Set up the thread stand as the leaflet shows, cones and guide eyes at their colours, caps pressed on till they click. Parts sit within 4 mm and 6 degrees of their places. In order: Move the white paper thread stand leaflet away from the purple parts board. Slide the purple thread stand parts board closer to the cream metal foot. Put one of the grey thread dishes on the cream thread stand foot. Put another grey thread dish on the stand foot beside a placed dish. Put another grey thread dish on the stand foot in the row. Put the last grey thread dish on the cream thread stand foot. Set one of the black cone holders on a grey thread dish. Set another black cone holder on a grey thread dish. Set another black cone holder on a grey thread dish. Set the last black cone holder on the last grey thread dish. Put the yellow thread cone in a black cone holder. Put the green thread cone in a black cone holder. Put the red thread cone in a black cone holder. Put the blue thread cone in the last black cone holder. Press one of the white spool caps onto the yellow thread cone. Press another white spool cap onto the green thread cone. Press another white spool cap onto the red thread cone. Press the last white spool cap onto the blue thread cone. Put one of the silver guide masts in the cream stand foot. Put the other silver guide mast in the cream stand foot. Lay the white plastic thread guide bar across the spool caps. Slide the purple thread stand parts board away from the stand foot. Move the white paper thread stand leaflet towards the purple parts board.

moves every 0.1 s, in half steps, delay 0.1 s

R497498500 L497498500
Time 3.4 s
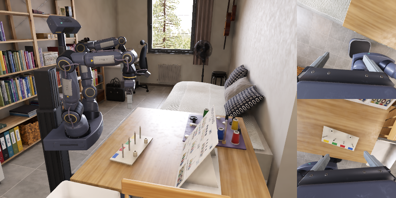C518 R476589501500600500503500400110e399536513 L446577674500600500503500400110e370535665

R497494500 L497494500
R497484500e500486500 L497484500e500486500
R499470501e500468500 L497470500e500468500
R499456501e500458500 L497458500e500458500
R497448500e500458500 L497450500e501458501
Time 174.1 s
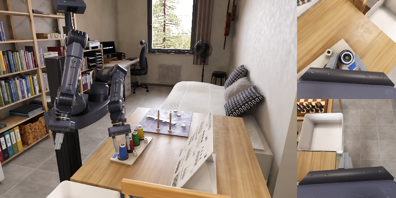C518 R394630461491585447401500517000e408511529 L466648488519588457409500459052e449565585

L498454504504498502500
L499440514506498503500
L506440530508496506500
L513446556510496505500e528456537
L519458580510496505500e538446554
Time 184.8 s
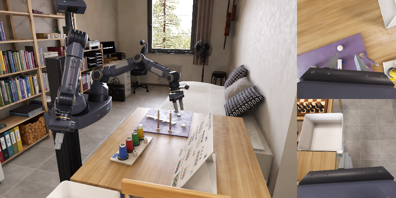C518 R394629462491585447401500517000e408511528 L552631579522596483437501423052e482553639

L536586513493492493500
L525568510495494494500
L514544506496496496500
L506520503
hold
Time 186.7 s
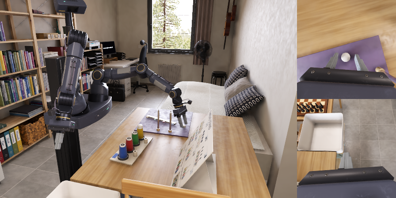C518 R394629462491585447401500517000e408511528 L560656581528594480441500419052e486571638

hold
L497498503500500500465
hold
hold
hold
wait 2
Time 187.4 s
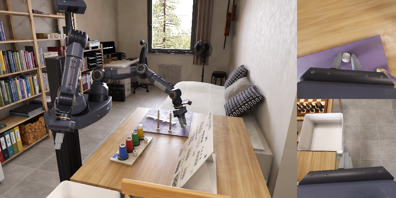C518 R394629462491585447401500517000e408511528 L560657581528594480442500419029e487572638

hold
hold
L499478501
L497454500
L491430490e496466504
L484416477
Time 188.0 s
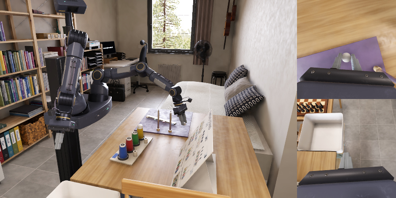C518 R394629462491585447401500517000e408511528 L560650581528594480442500419028e486568638

L474418456
L462434437
L453458424
L450480418
L448494415
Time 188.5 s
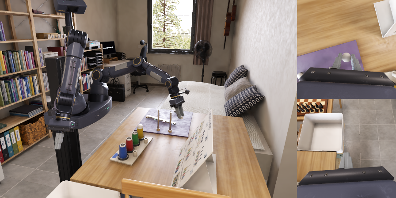C518 R394629462491585447401500517000e408511528 L551634565528594480442500419028e482558632

L443500416
L434500424
L427500431
L420498438
L414498443e475482469
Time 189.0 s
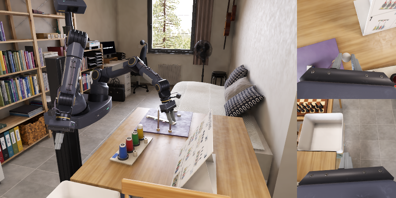C518 R394630461491585447401500517000e408511528 L534634543528594480442500419028e476556618

L412498453
L404498457
L407496463
L404498465
L404498471
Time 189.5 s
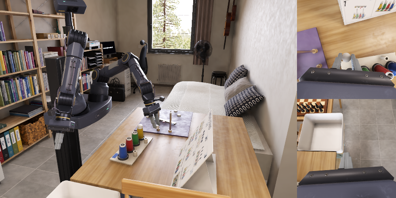C518 R394630461491585447401500517000e408511528 L509634530528594480442500419028e467548610

L401496474
L403496477
L410496481e467480478
L433496488
L459498494
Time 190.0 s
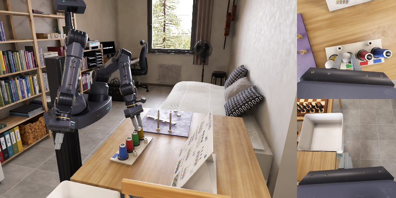C518 R394629461491585447401500517000e408511528 L484633523528594480442500419028e456540603

L479498498
hold
hold
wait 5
L498504504
L498512504
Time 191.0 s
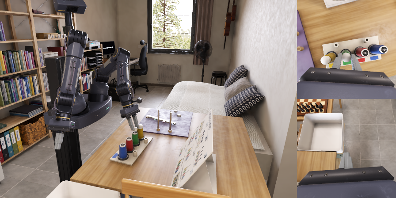C518 R394630461491585447401500517000e408510528 L480633522528594480442500419028e454539602

L498516504
L499516501
L499514501
L497514503
hold
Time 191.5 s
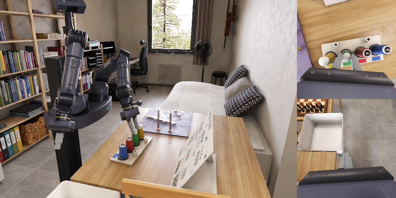C518 R394629462491585447401500517000e408510528 L480637522528594480442500419028e454541600

L497512503
hold
hold
L497504503
L497498503500500503512
hold
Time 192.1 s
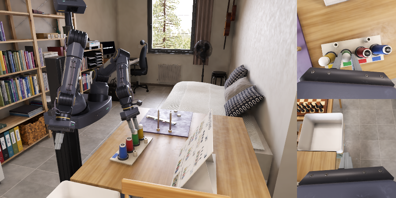C518 R394630461491585447401500517000e408511528 L480637523528594480441501419028e454541600

L497496503
hold
hold
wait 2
L500476503
L501456507
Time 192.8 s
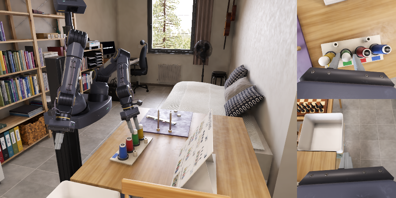C518 R394630461491585447401500517000e408510528 L480637523527594480442500419040e454541601

L506450527
L513460550
L523484573
L529504595e521470565
L530516602e522474566
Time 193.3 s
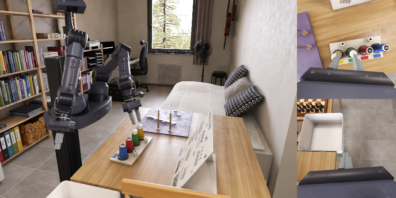C518 R394630461491585447401500517000e408510528 L483627532528594480442500419040e455532610

L530516602e518476565
L530516599e515480562
L533516602e515484562
L539516600e518490562
L545518594e520498560
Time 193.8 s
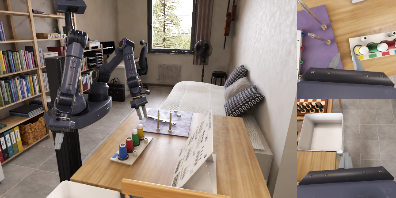C518 R394630461491585447401500517000e408511528 L492632560528594480441500419040e460525628

L552518593e522504561
L556516589e524508562
L562516587e525514561
L565518584e527522562
L567518580e527526559
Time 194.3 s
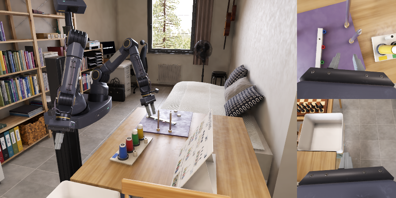C518 R394629462491585447401500517000e408511528 L507637585527594480441500419040e466527646

L571516576499500499511e527530559
L574516576e527536559
L573518572e526542555
L578518572e527548554
L580516571e526550549
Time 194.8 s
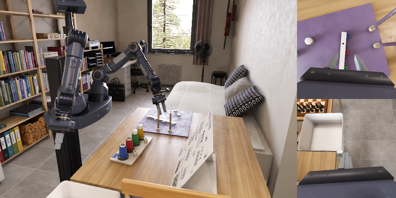C518 R394629462491585447401500517000e408511528 L527642605527594480441500419051e473535662

L580516568e525554542
L579516564e522558537
L579516561e523560528
L575514556e522558521
L557510543e516546512
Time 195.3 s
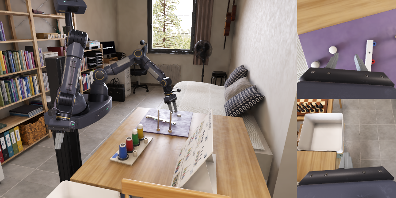C518 R394629462491585447401500517000e408511528 L549647623527594480441499419051e479550674

L535506527501498499500e510532505
L516502512e506518500
Le501506499
hold
L497498500
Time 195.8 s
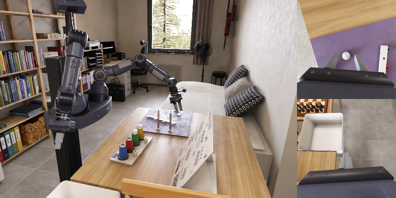C518 R394629462491585447401500517000e408511528 L558649630528594480442500419051e482558676

hold
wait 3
L499516501
L499532501
L499536501
L499528501
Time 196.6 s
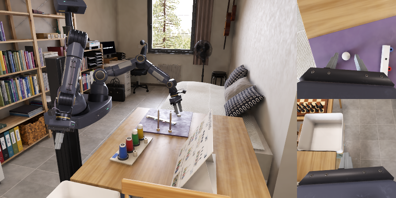C518 R394629462491585447401500517000e408511528 L558653630528594480442500419051e482560675

L499516501
hold
hold
L497498500500500500465
hold
hold
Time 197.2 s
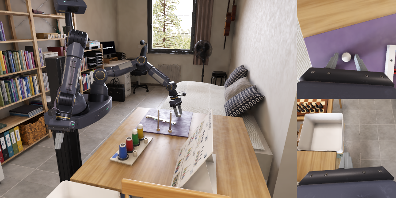C518 R394629462491585447401500517000e408511528 L559657630528594480442500419051e483562675

hold
hold
L499498501
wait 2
L496476498
L490452495
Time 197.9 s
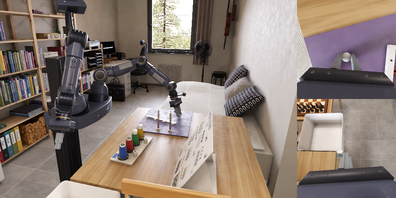C518 R394629462491585447401500517000e408511528 L559657630528594480442500419028e483562675

L469442477
L448448458
L428460441
L417476435
L413482433
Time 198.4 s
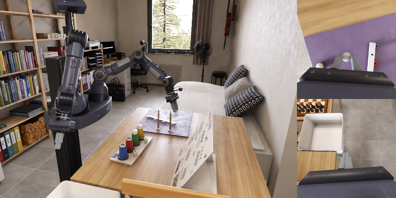C518 R394629462491585447401500517000e408511528 L548644622528594480442500418028e478548673

L413482433
L411482432
L412484429e478460452
L415484426
L420482427
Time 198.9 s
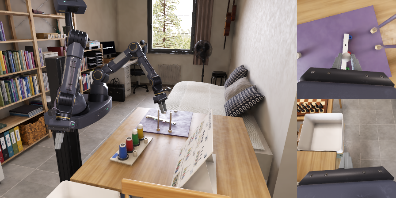C518 R394629462491585447401500517000e408511528 L525640603528594480442500418028e472533660

L423482424
L425482420
L431484417
L432484413
L439482412
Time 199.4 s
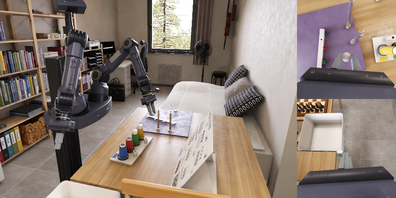C518 R394629462491585447401500517000e408511528 L505635581528594480442500418028e464526643

L444482408e486504440
L450482405
L454482404
L457482399
L461484397
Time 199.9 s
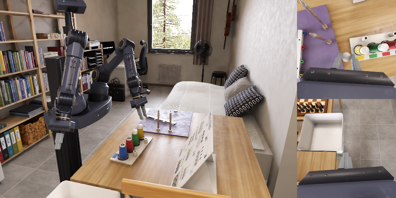C518 R394629462491585447401500517000e408511528 L490631555528594481442500418028e459526625

L464484398
L466486399
L464490398
L466496399e480552430
L465504402
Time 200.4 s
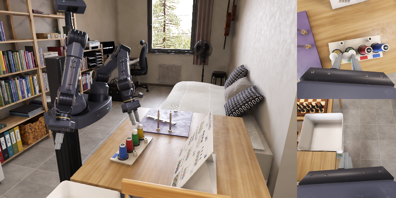C518 R394630461491585447401500517000e408511528 L480628526528594481442500418028e454535605

L466514412
L473522438
L485524468
L493516490
hold
